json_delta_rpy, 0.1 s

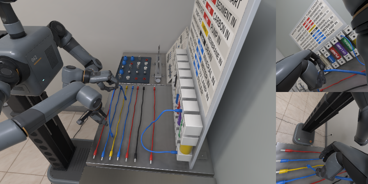R 420 -172 136, 43 2 -90, -73 60 -33, 30, tips 17 23 123, 26 70 125, 6 69 124, -15 70 121. L 467 -36 239, 55 15 -82, -80 -18 -57, 0, tips 17 -37 108, 24 -50 109, 6 -45 64, -14 -43 57. Base. Camera 666 -666 791, -10 74 -67, 99 11 -3

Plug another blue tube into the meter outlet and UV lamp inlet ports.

{"right": {"position": {"x": -0.2, "y": 6.1, "z": -5.0}}, "left": {"position": {"x": 0.4, "y": 9.8, "z": -3.9}, "rotation": {"roll": -0.1, "pitch": -0.1, "yaw": 0.4}}}
